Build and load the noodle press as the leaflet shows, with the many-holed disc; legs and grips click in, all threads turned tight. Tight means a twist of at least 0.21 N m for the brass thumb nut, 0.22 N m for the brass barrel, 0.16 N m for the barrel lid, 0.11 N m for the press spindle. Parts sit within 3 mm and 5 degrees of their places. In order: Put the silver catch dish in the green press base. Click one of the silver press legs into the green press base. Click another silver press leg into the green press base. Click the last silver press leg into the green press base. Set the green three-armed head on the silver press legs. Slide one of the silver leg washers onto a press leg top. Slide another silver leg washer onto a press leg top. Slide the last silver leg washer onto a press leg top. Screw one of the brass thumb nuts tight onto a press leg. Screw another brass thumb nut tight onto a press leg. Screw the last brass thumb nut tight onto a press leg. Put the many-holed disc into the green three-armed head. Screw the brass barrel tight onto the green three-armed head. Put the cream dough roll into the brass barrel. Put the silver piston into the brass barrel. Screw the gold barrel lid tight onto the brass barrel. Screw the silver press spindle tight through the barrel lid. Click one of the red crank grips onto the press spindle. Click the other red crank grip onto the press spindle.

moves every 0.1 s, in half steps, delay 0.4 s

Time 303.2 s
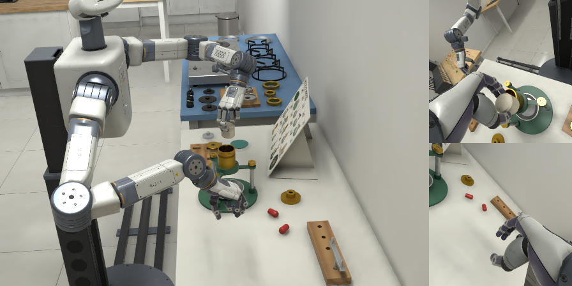C527 R496716554500600499596500529039t515520624i523573626m506573625r490540566l478540559e403671502 L498690648500600501546499589039t515482624i523428626m506429626r490459559l479459553e468647737

hold
hold
hold
L498502498498500498500
L498506498496500498500
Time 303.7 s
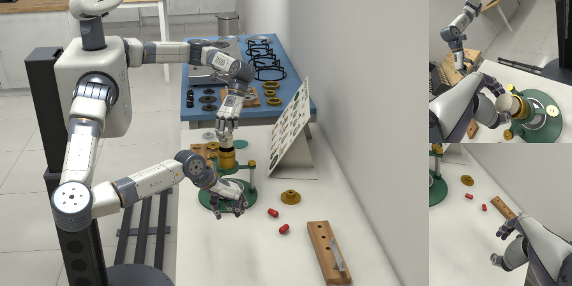C527 R496716554500600499596500529039t515520624i523573626m506573625r490540566l478540559e403671502 L496695641500600501546500589039t515482624i523428626m506429626r490459559l479459553e471650731

L498508498494500497500
L500506498
L500506500
L500506500
L500508500
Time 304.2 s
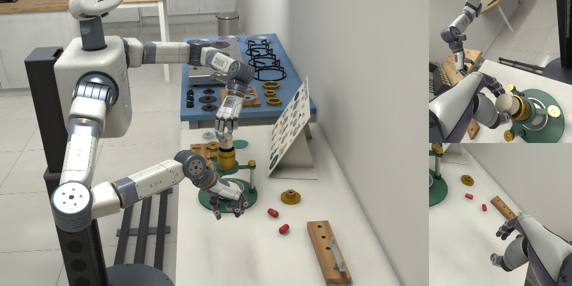C527 R496716554500600500596500529039t515520624i523573626m506573625r490540566l478540559e403671502 L496696640501600499546501589039t515482624i523428626m506429626r490459559l479459553e471651732

L500508500
L500510500
L500510500
L500510500
L500508500
